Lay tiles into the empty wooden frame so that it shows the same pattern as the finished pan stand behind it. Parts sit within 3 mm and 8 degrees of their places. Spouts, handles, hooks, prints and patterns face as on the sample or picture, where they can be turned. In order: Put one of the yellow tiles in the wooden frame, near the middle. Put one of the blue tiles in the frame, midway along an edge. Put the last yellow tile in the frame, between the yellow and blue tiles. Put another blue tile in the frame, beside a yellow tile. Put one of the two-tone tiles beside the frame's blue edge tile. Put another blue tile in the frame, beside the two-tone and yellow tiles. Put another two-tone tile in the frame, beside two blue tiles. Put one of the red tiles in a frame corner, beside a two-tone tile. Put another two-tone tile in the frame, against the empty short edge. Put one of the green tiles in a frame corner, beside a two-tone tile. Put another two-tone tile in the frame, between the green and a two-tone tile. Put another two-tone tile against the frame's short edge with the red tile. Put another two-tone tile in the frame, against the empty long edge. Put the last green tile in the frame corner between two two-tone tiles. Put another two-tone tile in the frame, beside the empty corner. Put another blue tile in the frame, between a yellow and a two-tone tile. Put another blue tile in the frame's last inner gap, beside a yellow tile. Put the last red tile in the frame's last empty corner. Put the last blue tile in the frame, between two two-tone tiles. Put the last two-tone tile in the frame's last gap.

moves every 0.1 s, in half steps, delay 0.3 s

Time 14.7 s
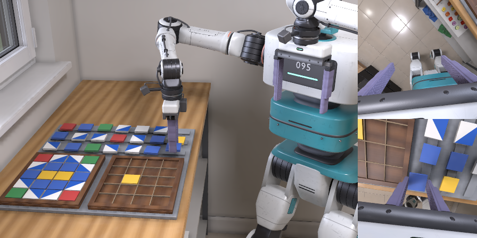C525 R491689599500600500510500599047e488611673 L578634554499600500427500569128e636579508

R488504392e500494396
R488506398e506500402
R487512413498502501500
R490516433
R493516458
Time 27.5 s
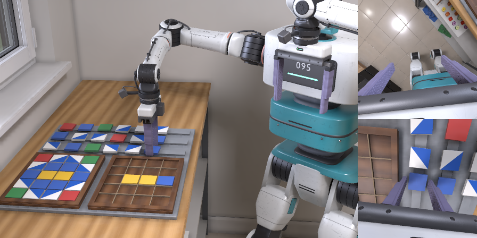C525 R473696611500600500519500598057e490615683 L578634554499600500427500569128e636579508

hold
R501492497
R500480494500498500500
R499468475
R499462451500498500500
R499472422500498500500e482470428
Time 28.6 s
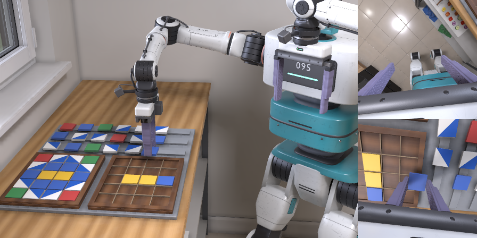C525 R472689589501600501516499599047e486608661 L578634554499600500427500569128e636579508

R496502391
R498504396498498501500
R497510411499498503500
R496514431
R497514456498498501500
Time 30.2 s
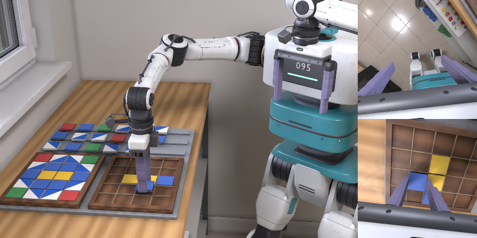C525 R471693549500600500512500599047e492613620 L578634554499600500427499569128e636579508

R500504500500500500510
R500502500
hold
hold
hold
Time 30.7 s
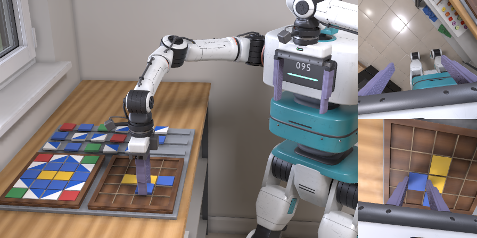C525 R471695549500600500512500599047e492614620 L578634554499600500427499569128e636579508

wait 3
R501492502
R501482508
R501472532
R504472558
R505480583500502500500
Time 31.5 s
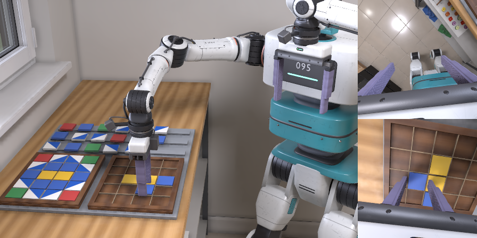C525 R471694549500600500512500599057e492613621 L578634554499600500427499569128e636579508

R507492600e477480605
R508498608e483486611
R509500612e490494612
R510500614
R510500614
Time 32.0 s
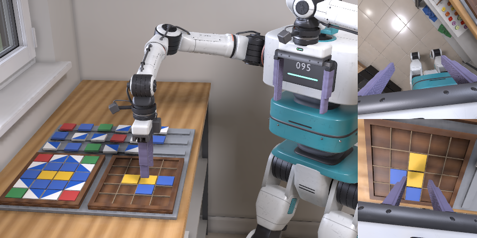C525 R473689569500600500513500599057e486608646 L578634554499600500427499569128e636579508

R509500612502502499500
R509500612
R508502614
R507502612
R507500612
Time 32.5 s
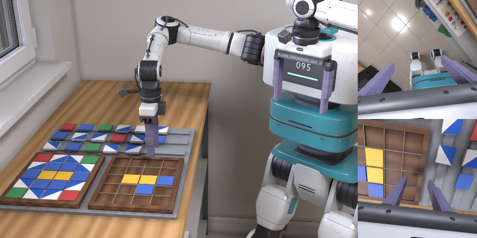C525 R475688600500600499514501599057e489612677 L578634554499600500427499569128e636579508

R509500612
R509502610502502499500
R507506606e567558573
R506512592e561554556
R505516571e551542541
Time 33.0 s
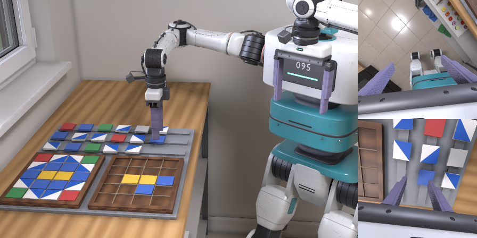C525 R478689630500600499514501599057e503625705 L578634554499600500427499569128e636579508

R502514546e535524525
R500510523e517510513
R499506509e503500501
Re500502500
hold
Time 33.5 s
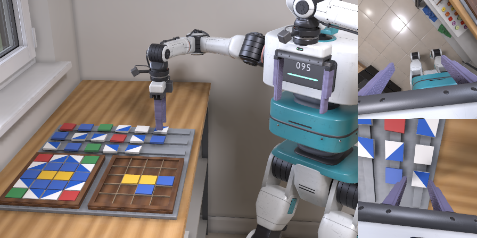C525 R480692649500600499515501599057e516635715 L578634554499600500427499569128e636579508

hold
R501508502
R498516501
R498520501
R500518500
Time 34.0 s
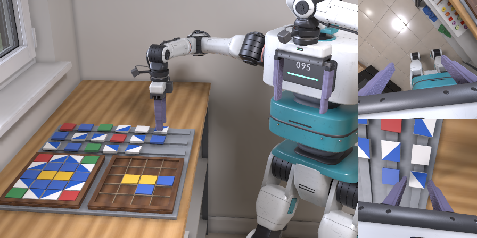C525 R480692650500600500515500599057e516635715 L578634554499600500427500569128e636579508

R500514500
R500508500
hold
hold
R500500500500500500485
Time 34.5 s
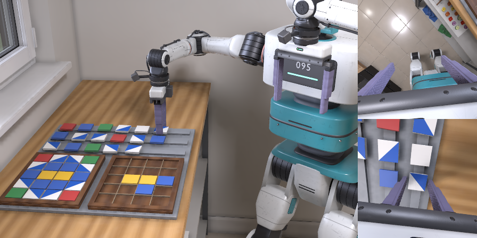C525 R479697650500600500515500599057e516635715 L578634554499600500427499569128e636579508

hold
hold
hold
hold
hold
R500500500500498500500
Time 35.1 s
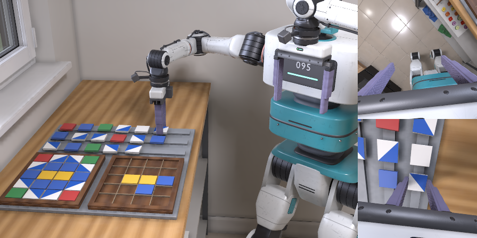C525 R479697650500600500515500599047e516635715 L578634554499600500427499569128e636579508

R500494500500494500500
R501486497500486500500
R502474489500476500500
R502466478500468500500
R504468458500466500500
R505476443500464500500
R507486433500464500500
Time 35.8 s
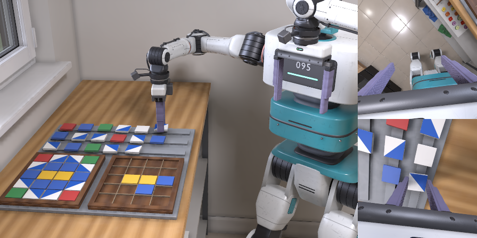C525 R480692647500600500498500600047e514633714 L578634554499600500427500569128e636579508

R509496431500464500500
R508500429500464500500
R508500429497464499500
R506500430497464499500
R508498429498464501500
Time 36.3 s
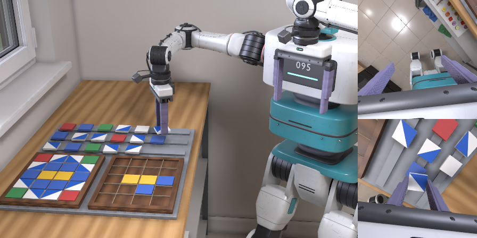C525 R482689630500600501464499593047e501623702 L578634554499600500427500569128e636579508

R508498429500464500500e466462431
R508500429500464500500
R506498430498464501500
R506500430498464501500
R506500430498464501500
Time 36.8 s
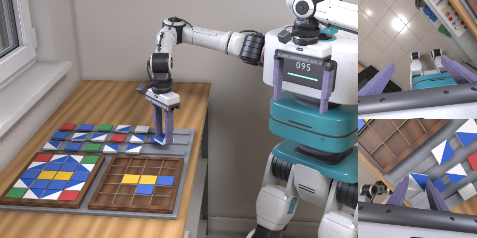C525 R483689610500600501435499576047e491613684 L578634554499600500427500569128e636579508

R508500429500464500500
R508500429500464500500
R509502431497464499500e493486430
R507504431497464499500
R506508434498466501500
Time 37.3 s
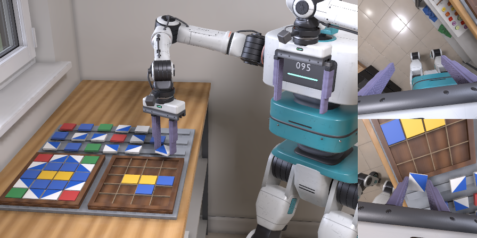C525 R485689591500600501413499549047e486608664 L578634554499600500427500569128e636579508

R505512445498466501500
R503514456498468501500
R503512473498478501500
R501508487500486500500
hold
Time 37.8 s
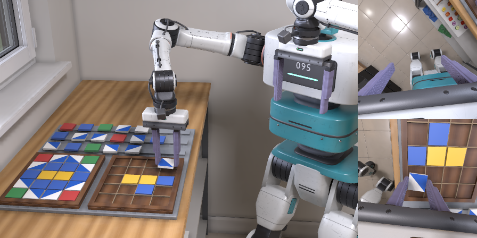C525 R487691575501600500402501518047e486608648 L578634554499600500427500569128e636579508

hold
hold
hold
R500504500
R500510500
R502512499
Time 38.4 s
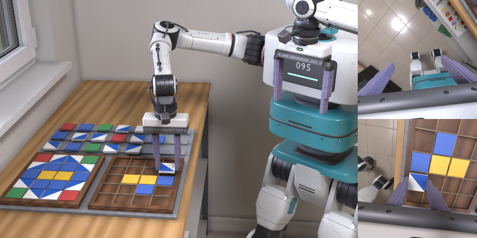C525 R487692573501600500401501512047e486609647 L578634554499600500427500569128e636579508

R502510499
R500508500
R500504500500500500510
hold
R500500500
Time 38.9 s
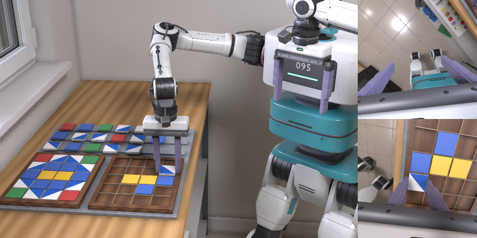C525 R487695573501600500401501512047e485610646 L578634554499600500427499569128e636579508

hold
hold
hold
hold
hold
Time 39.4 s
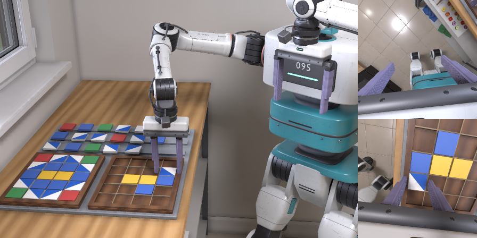C525 R487695573501600500401501512057e485610646 L578634554499600500427499569128e636579508

R501492502
R498482507
R494472525
R491470550e500484553
R486478573500502500500
R484490589
R483498598
R482500601
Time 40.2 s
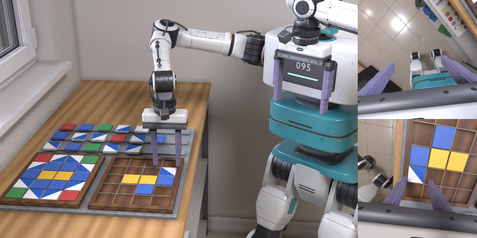C525 R486689581500600500401500512057e486608657 L578634554499600500427499569128e636579508

R482500601
R481500599
R483502598503502501500
R484506595
R485512580
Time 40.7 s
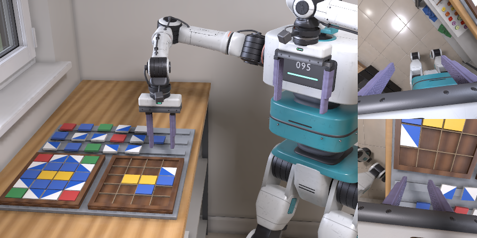C525 R481689608500600499401500513057e491615685 L578634554499600500427499569128e636579508

R489516562
R493514539
R497510520
R498506507500502500500
hold
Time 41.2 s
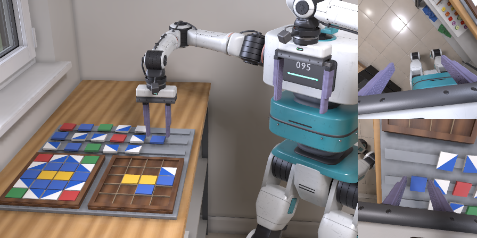C525 R477691629500600500401500514057e500623701 L578634554499600500427499569128e636579508

R500500500500500500500
hold
R500500500
R500506500
R500514500
R500518500
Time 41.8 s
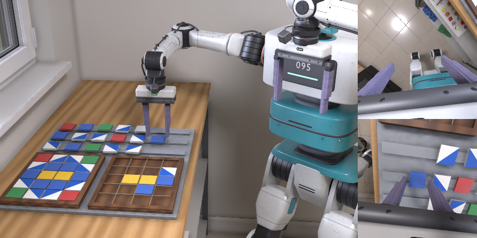C525 R477692631500600500401500514057e501623702 L578634554499600500427499569128e636579508

R500516500
R500512500
R500506500
R500502500
R500500500500498500485
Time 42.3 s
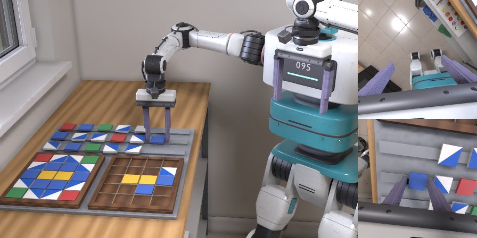C525 R477696631500600500401500514057e501623702 L578634554499600500427500569128e636579508

hold
R500500500500500500500
hold
hold
hold
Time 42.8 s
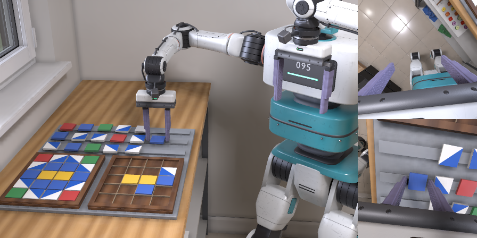C525 R477696631500600500401500514051e501623702 L578634554499600500427500569128e636579508

hold
R500492500
R500482496
R498470477
R497464456
R497470433e463464439
R495484412500498500500e458452420
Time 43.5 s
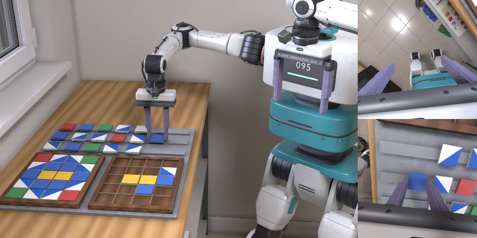C525 R477694630500600500401500514047e500622700 L578634554499600500427500569128e636579508

R496494403e459458413
R496498401e466466408
R496500401
R496500401
R496502401
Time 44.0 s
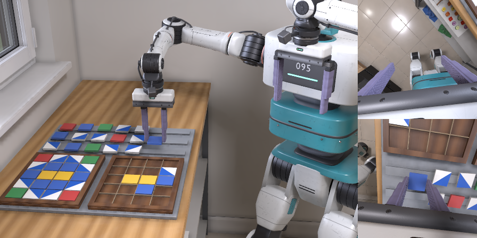C525 R476689606500600501401500513047e489612679 L578634554499600500427500569128e636579508

R495506406
R496510420498498501500
R497514439
R499512462
R499508479e502496482
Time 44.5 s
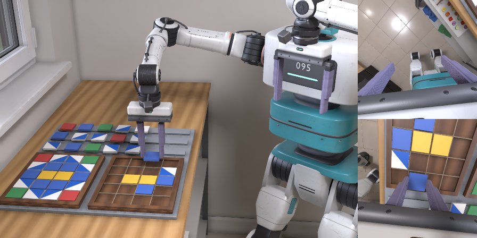C525 R475690582500600501401500513047e485609653 L578634554499600500427500569128e636579508

hold
hold
hold
hold
R500504500
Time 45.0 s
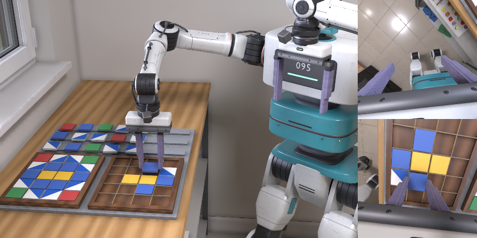C525 R474692575500600500401500512047e486609648 L578634554499600500427500569128e636579508

R500510500
R500512500
R500512500
R500508500
R500504500500500500510
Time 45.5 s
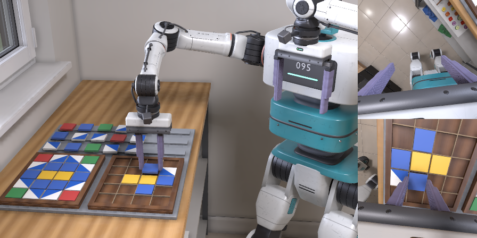C525 R474694575500600500401500512047e485610648 L578634554499600500427500569128e636579508

hold
hold
hold
hold
hold
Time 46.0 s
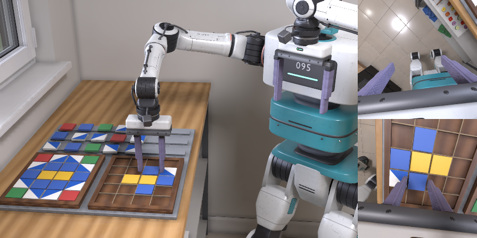C525 R474695575500600500401500512057e485610647 L578634554499600500427499569128e636579508

R498492501
R496484506
R491476521500502500500
R483474540
R473480561500502500500
R468488576500502500500
R464496581500502500500e505504573
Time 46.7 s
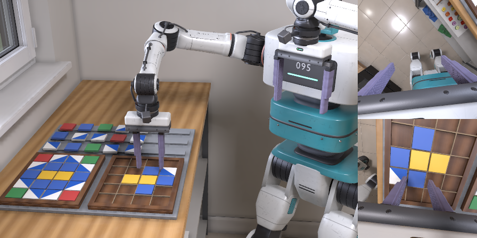C525 R473691578500600500401500513057e485609652 L578634553499600500427499569128e636579508

R462500582502504499500e508506569
R464504581e511510564
R465508579
R471512566500502500500
R478514551
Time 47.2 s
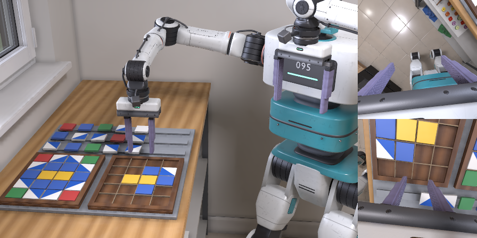C525 R464689599500600500401500515057e487611671 L578634554499600500427499569128e636579508

R486514533
R493510515503502501500
R496504506
hold
R500500500
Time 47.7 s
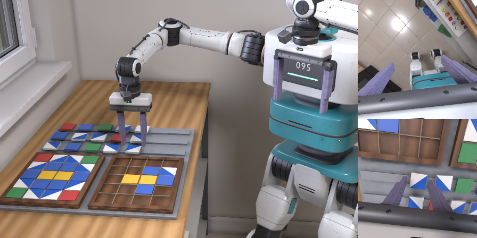C525 R458692613500600500401500516057e489614681 L578634554499600500427499569128e636579508

hold
R502502499
R500508500
R500514500
R500516500
R500516500
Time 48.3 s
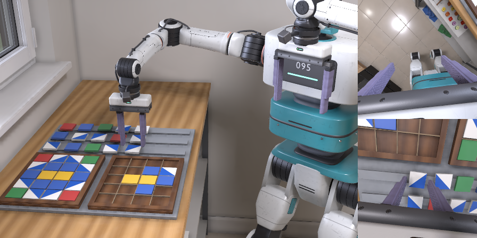C525 R458693613500600500401500517057e489615680 L578634554499600500427499569128e636579508

R500512500
R500508500
hold
hold
R500500500500498500485
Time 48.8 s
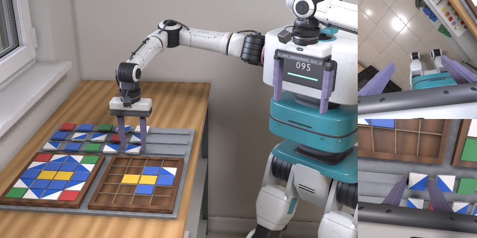C525 R458696613500600501401500517057e489616680 L578634554499600500427500569128e636579508

hold
hold
hold
hold
hold
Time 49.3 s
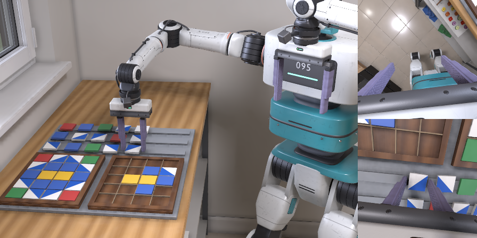C525 R458697613500600501401500516057e489616680 L578634554499600500427500569128e636579508

R500498500
R500490500
R502482495
R509470478
R518462457e493478470
R528470432500498500500e489476453
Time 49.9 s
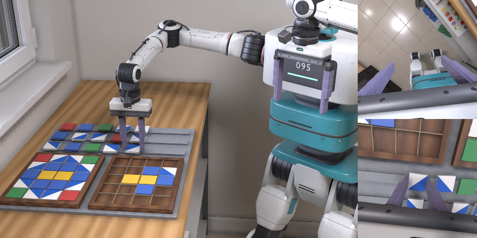C525 R458695613500600500401500516047e489615680 L578634554499600500427500569128e636579508

R535484415e486478433
R538496405499498498500e487480419
R539500403
R541500402
R541500402498498501500
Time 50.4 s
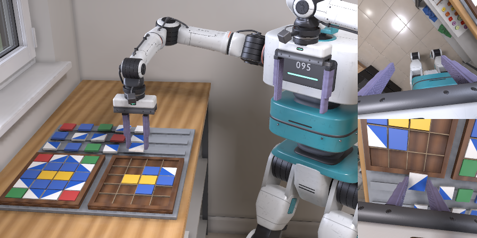C525 R465689594500600501401500515047e486609665 L578635554500600500427500569128e636579508

R541500402
R539500403e512492406
R539500404498498501500
R539504409
R531510422500498500500
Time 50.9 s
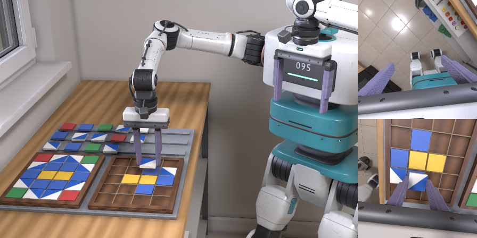C525 R475689570500600500401500514047e487608640 L578634554499600500427500569128e636579508

R524514438
R516514462
R508510482
R502502493
hold
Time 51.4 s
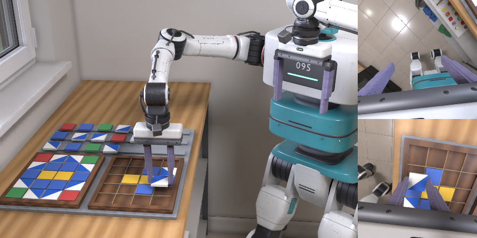C525 R484691549500600501401500513047e492611621 L578634553499600500427500569128e636579508

R500500500
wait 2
R500504500
R500508500500498500500
R500512500
R500512500
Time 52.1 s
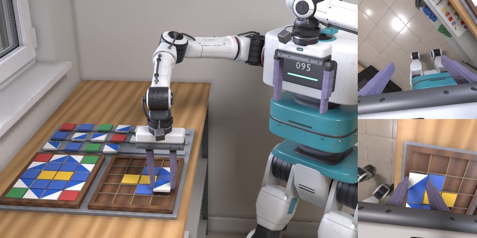C525 R484692548500600500401500513047e492611621 L578634554499600500427500569128e636579508

R500508500
R500504500500500500510
hold
hold
hold
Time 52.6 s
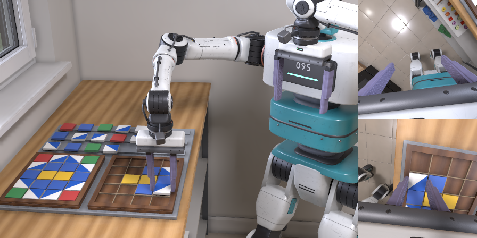C525 R484695548500600500401500512047e492613621 L578634554499600500427499569128e636579508

hold
hold
R498492501e501490504
R496482508e499484509
R488474526e491482529
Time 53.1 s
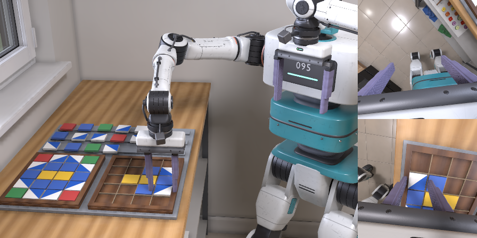C525 R484695548500600500401500512057e492613621 L578634554499600500427499569128e636579508

R476472549500502500500e483482551
R465480573e477486570
R458492588e477492581
R454498594e480498590
R454500596500502500500e484502591
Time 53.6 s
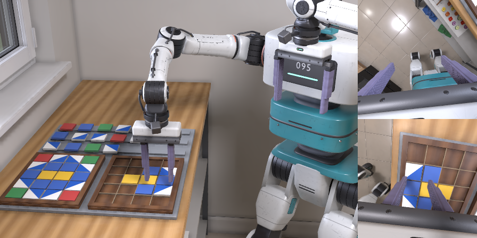C525 R479689558500600500401500513057e489608631 L578634554499600500427499569128e636579508

R454500596e490506589
R454500596e497504584
R452500596
R452500596502502499500
R452500596
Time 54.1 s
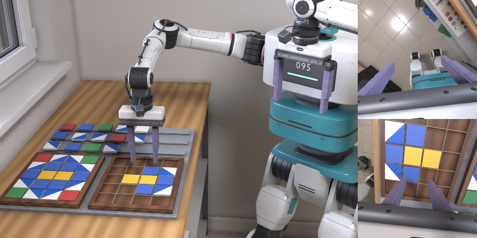C525 R467689584500600499401500513057e485609656 L578634554499600500427499569128e636579508

R455500598
R454500596
R454500596501502502500e519510563
R454502594
R457506591
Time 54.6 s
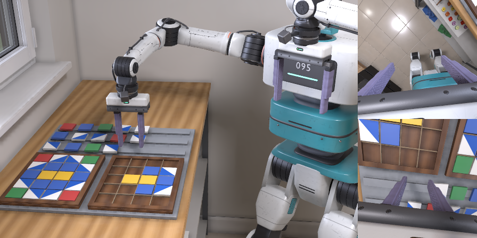C525 R454689610500600500401500514057e488613677 L578634554499600500427499569128e636579508

R463512578502502499500
R471516560
R482514537
R490510519
hold
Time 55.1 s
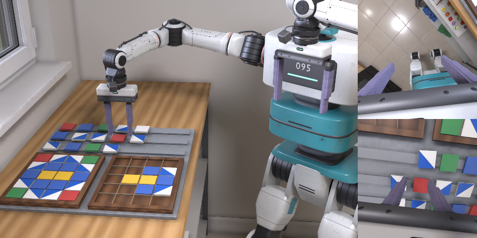C525 R444691632500600500401500516057e493617689 L578634554499600500427499569128e636580508

R499502503
hold
hold
R499508498
R499516498
R500520500
